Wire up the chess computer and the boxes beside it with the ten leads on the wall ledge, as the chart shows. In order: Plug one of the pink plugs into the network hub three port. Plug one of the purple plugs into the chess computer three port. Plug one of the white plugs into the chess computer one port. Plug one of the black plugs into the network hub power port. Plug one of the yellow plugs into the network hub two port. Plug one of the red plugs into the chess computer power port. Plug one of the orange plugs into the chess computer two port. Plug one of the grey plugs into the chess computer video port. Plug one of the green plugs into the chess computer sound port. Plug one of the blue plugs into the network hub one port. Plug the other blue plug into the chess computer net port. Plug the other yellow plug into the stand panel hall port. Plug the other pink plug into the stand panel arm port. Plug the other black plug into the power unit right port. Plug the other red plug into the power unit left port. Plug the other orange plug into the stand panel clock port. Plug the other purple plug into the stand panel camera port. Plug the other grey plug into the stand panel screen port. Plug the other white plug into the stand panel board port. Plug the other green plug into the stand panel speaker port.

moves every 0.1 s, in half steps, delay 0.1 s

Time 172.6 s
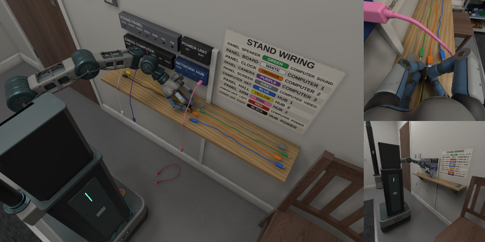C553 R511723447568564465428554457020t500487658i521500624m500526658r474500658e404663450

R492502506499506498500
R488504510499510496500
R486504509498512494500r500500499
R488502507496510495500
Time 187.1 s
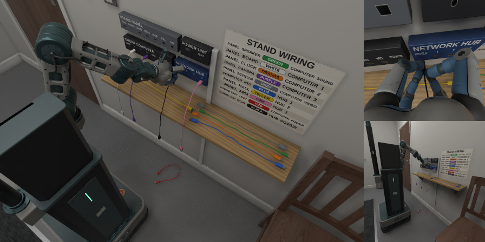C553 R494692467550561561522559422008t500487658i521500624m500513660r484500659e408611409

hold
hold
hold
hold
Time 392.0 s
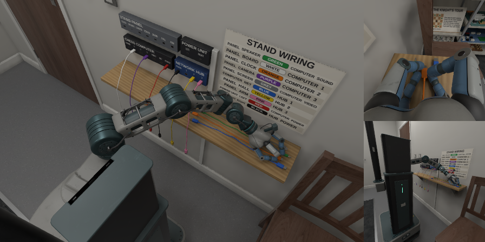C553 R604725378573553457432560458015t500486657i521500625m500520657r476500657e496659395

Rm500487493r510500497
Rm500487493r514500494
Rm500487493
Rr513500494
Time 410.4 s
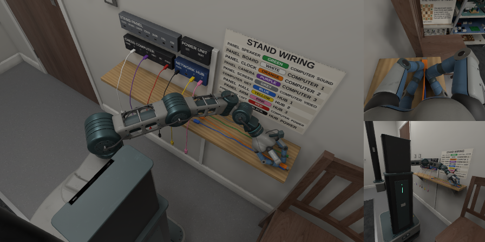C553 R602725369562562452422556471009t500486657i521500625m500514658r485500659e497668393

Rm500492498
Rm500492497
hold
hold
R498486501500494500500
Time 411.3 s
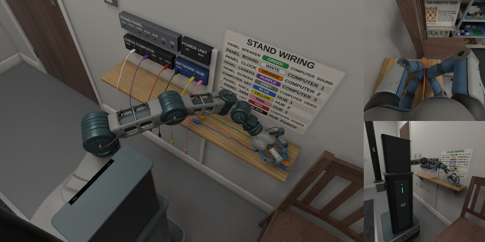C553 R602718370567561457425556464008t500486657i521500625m500513659r485500659e492663391

R476388518499462496500
R470384523499462496500
R463386528499462496500
R459390535500462497500
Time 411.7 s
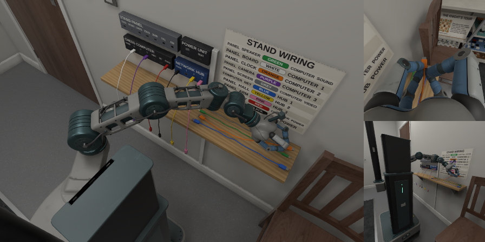C553 R598695374577558475439558445008t500486657i521500625m500513659r485500659e477647386

R454392538500462497500
R451398544500464497500
R447404549500464497500
R443408553500464497500
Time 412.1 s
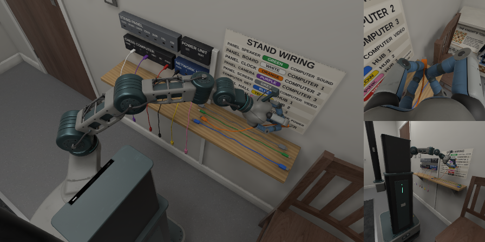C553 R587670385584555499461559429008t500486657i521500625m500513659r485500659e459631379

R438412557502464496500e445468478
R433418561502464496500e448468481
R432422565503464497500e453466484
R430430566502464499500e460472486
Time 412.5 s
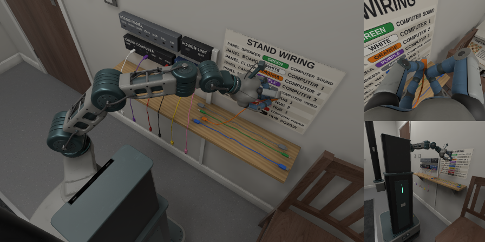C553 R573651398583552521483560422008t500486657i521500625m500513659r485500659e447623375

R427436569502464499500e464478488
R421442574503462497500
R421450577503462497500
R422456575503464497500
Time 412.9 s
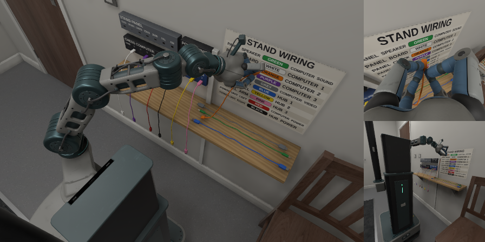C553 R556637414575550543505561421008t500486657i521500625m500513659r485500659e438619373

R425464576503464497500
R428474573504464499500
R431482568503466500500
R441486557503472500500
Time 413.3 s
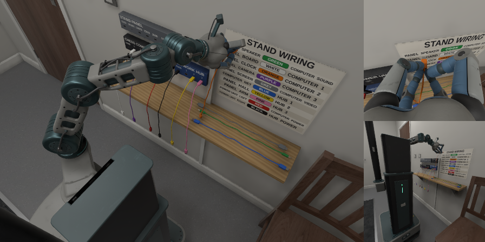C553 R542631428565547560524562425008t500486657i521500625m500513659r485500659e435617373

R453492547503476500500
R470498533503482500500
R483496520503488500500
R491480508
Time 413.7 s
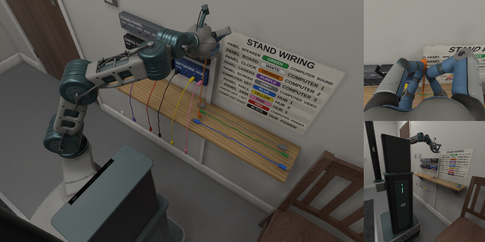C553 R531628439553546571538563432008t500486657i521500625m500513659r485500659e435616373

R493464498500498500500
R489466483
R481474471
R471486459
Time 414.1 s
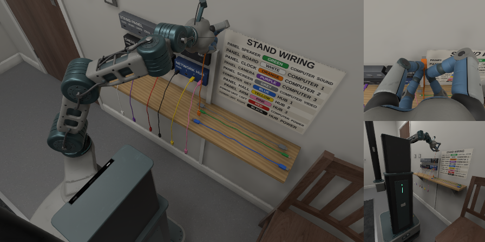C553 R529623438552545572539563432008t500486657i521500625m500513659r485500659e436615373

R466494450e471494477
R462498448e465492480
R459500451e459484485
R454502458e451482489
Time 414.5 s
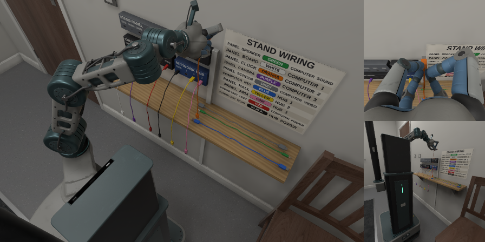C553 R522621428552545572539563433008t500486657i521500625m500513659r485500659e429613369

R445500462
R435500469
R429502474
R421508483
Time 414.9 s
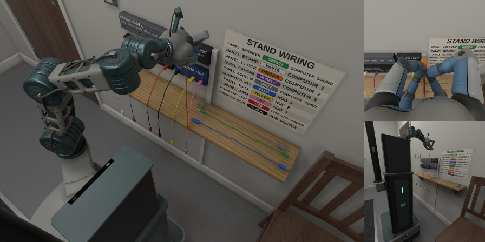C553 R508621419552545572539563433008t500486657i521500625m500513659r486500659e412609367

R417514497
R415526516497500503500e408494512
R417536535495500504500e408500517
R417546554495500504500e403506505
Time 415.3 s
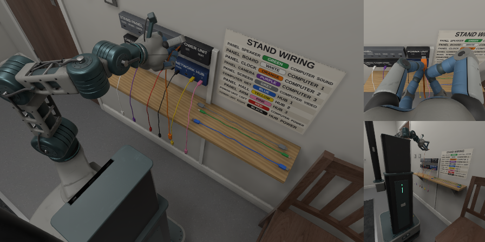C553 R492624419552545572539563433008t500486657i521500625m500513659r486500659e397607367

R411552562495500504500
R402554566
R398554572494500502500
R397554570494500502500
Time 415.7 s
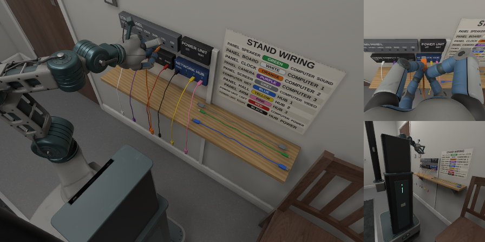C553 R471636434551548571538562431008t500486657i521500625m500513659r486500659e373610360

R399554569
R399554569497500503500
R400554568494500502500
R409552566496502501500
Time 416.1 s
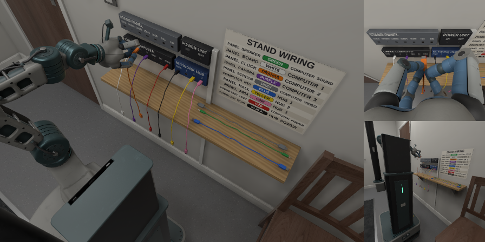C553 R449648449549552570537561430008t500486657i521500625m500513659r486500659e377610344

R416552562498502501500
R427554556497500503500
R437556553
R455556556497500503500
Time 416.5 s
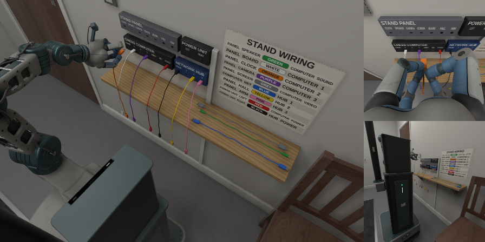C553 R433660461549554568535559428008t500486657i521500625m500513659r486500659e382607352

R472556560497500503500
R489554564497500503500
R501554564497498503500
R513554559497498503500
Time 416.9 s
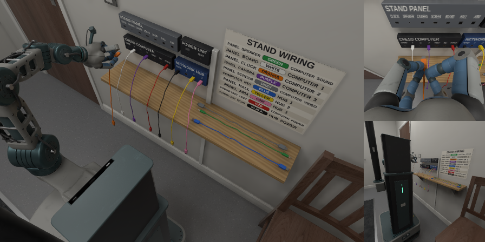C553 R428672474549557567534558426008t500486657i521500625m500513659r486500659e384609369

R522554555497500503500
R528554549497500503500
R533554548
R534548547498498501500
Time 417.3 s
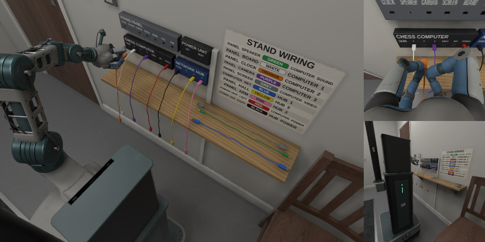C553 R433684486548559565533556424008t500486657i521500625m500513659r486500659e388613384

R533540546498498501500
R532528541
R528518537498500501500
R521508525
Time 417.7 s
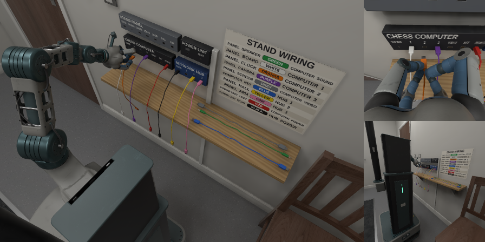C553 R440692495547560564533556424008t500486657i521500625m500513659r486500659e393617395

R509502514
R504498505
hold
hold
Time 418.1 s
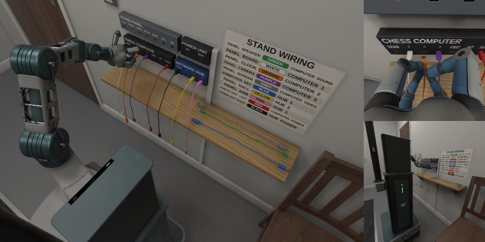C553 R442692498547561564533555424008t500486657i521500625m500513659r486500659e394617397

hold
hold
hold
hold
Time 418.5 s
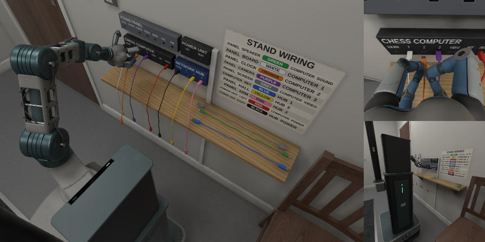C553 R442692498547561564533555424008t500486657i521500625m500513659r486500659e394617397

hold
hold
hold
hold
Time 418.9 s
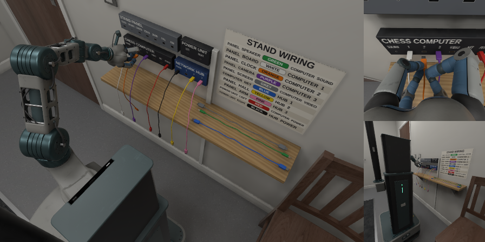C553 R442692498547561564533555424008t500486657i521500625m500513659r486500659e394617397

hold
hold
hold
hold
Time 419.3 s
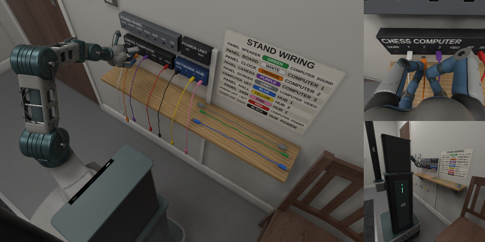C553 R442692498547561564533555424008t500486657i521500625m500513659r486500659e394617397

hold
hold
hold
hold
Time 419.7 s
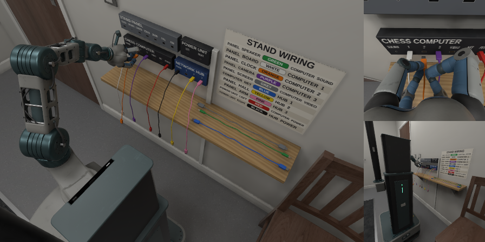C553 R442692498547561564533555424008t500486657i521500625m500513659r486500659e394617397

hold
hold
hold
hold
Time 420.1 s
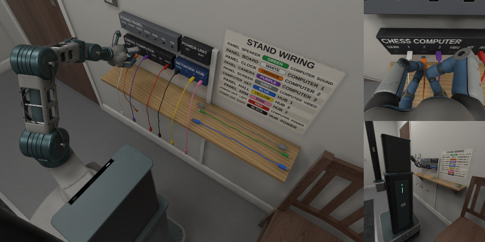C553 R442692498547561564533555424008t500486657i521500625m500513659r486500659e394617397

hold
hold
hold
hold
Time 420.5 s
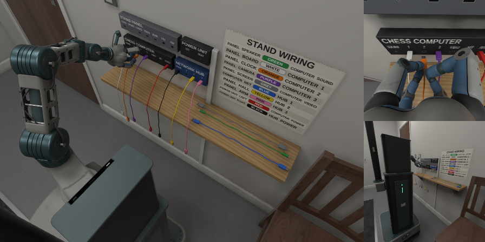C553 R442692498547561564533555424008t500486657i521500625m500513659r486500659e394617397

hold
hold
hold
hold
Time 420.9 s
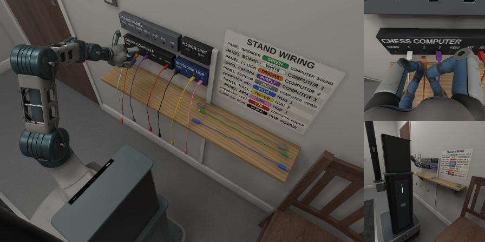C553 R442692498547561564533555424008t500486657i521500625m500513659r486500659e394617397

hold
hold
hold
hold
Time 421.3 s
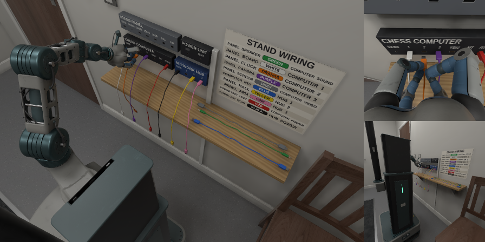C553 R442692498547561564533555424008t500486657i521500625m500513659r486500659e394617397

hold
hold
hold
hold
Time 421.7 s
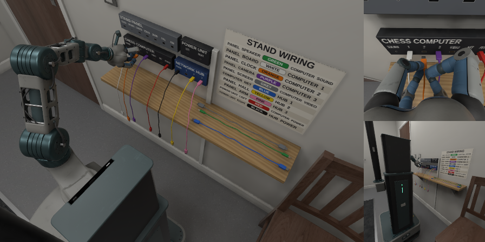C553 R442692498547561564533555424008t500486657i521500625m500513659r486500659e394617397

hold
hold
hold
hold
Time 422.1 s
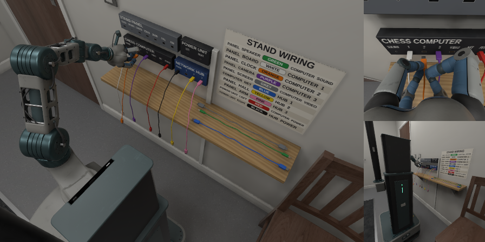C553 R442692498547561564533555424008t500486657i521500625m500513659r486500659e394617397

hold
hold
hold
hold
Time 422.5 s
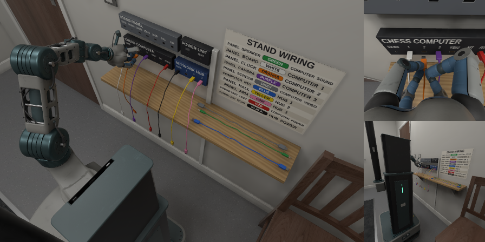C553 R442692498547561564533555424008t500486657i521500625m500513659r486500659e394617397

hold
hold
hold
hold
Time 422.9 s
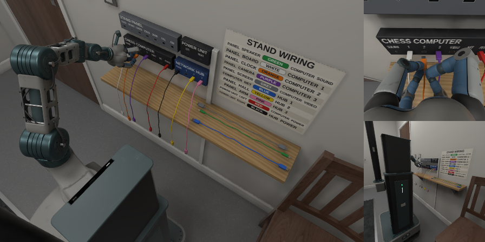C553 R442692498547561564533555424008t500486657i521500625m500513659r486500659e394617397

hold
hold
hold
R501502502
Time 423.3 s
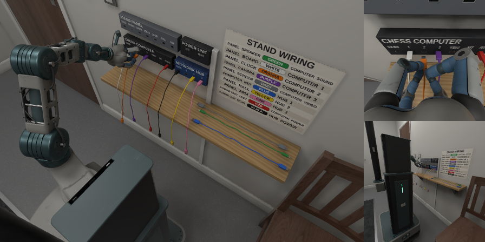C553 R442692498547561564533555424008t500486657i521500625m500513659r486500659e394617397

R504502505500502503500
R506500510498504504500
R507500512497506503500
R509500514497506503500
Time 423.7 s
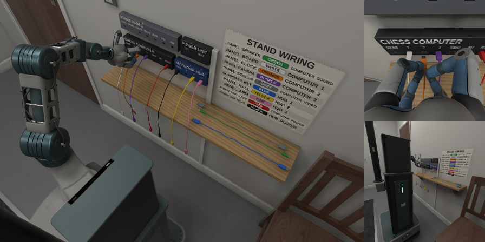C553 R443693499547562563531555422008t500486657i521500625m500513659r486500659e395618399

R507500512497504503500
R509500511
R508500509
R506500508
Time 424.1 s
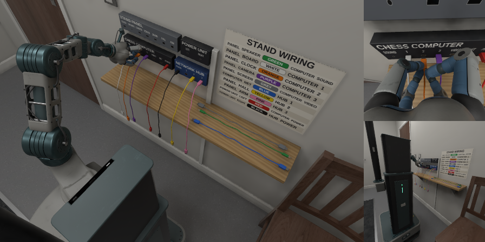C553 R445693502548564560528554421008t500486657i521500625m500513659r486500659e396620401

R506500508
R506498508
R506500508
R505498506
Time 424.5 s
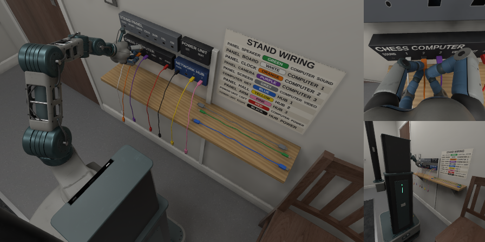C553 R445693503547564560528554421008t500486657i521500625m500514659r486500659e397620402

hold
hold
R508498506
R509498508
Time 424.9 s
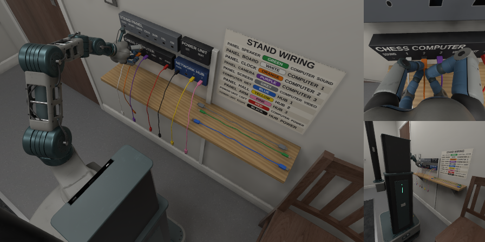C553 R445693503547564560528554420009t500486657i521500625m500514659r486500659e397620402

R512496511
R516496513
R517496514503502500500
R518496516
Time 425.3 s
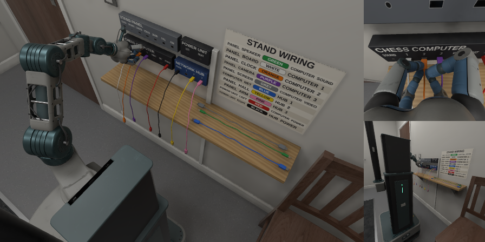C553 R445693504547565560528554420009t500486657i521500625m500514659r485500659e397620403

R520496515
R516496513
hold
hold
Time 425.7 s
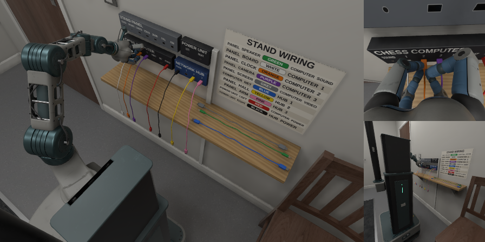C553 R446693504547565560527554420009t500486657i521500625m500514659r485500659e398621404

R509498508
R504500502
R500500497
R499500496
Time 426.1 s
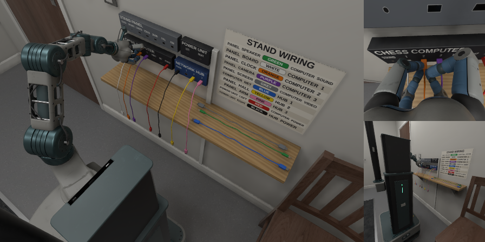C553 R446693504547565560527554421009t500486657i521500625m500514659r485500659e397620403

hold
hold
R499500498
hold
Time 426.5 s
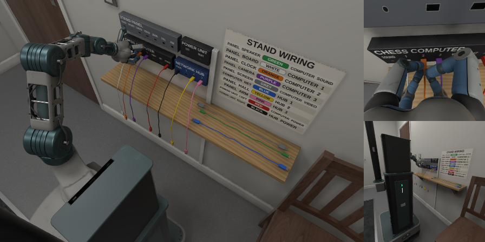C553 R446693504547564560527555421009t500486657i521500625m500514659r486500659e397620403

hold
hold
hold
Rm500506500r495500500
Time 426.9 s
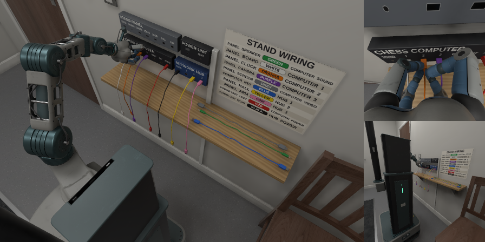C553 R446693504548564560527555421009t500486657i521500625m500514659r486500659e397620403

R500500497r494500500
Rm500506500r494500500
Rm500506500r494500500
Rm500506500r494500500
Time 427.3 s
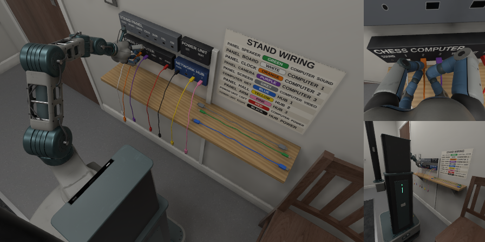C553 R446693504548564560527555421014t500486657i521500625m500519659r480500659e397620403

Rm500506499r494500499
Rm500506499r494500499
Rr496500499
Rm500503499
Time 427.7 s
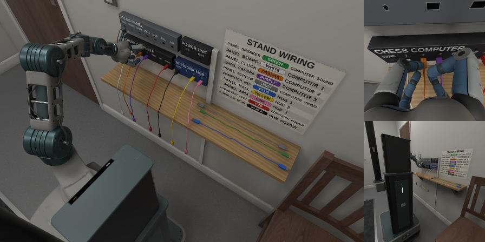C553 R446693504547564560527555421021t500486657i521500625m500526658r473500658e397620403

hold
hold
hold
hold
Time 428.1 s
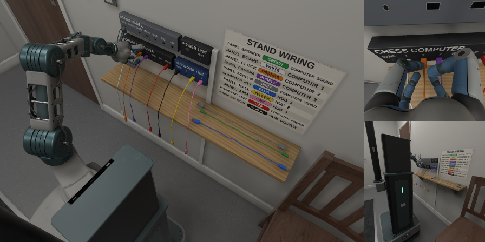C553 R446693504547564560527555421023t500486657i521500625m500528658r472500658e397620403

R497496497
R492492491
R484484477
R478474461
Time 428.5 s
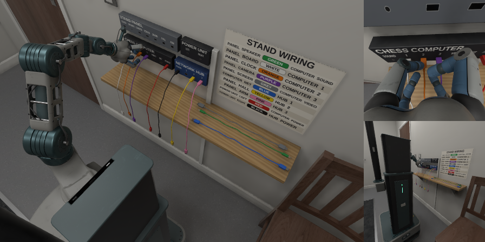C553 R445692502548564560527555421023t500486657i521500625m500528658r472500658e396619400

R480464441
R491460424502502499500
R514458410503506497500
R534460404503508495500
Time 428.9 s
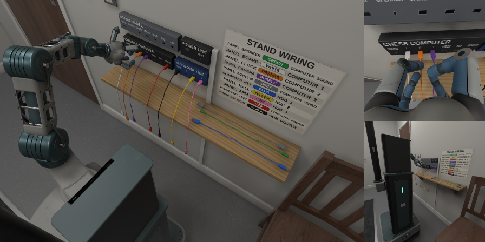C553 R442684489548563561527556421023t500486657i521500625m500528658r472500658e392612385

R560470403502512496500
R579478408500514497500
R593488415500518500500
R600492419500520500500
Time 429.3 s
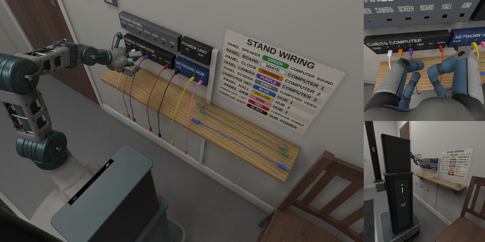C553 R455678468555560558522557420023t500486657i521500625m500528658r472500658e391608371

R602496423498520501500
R602496423498520501500
R602496420498522501500
R602496420499522498500
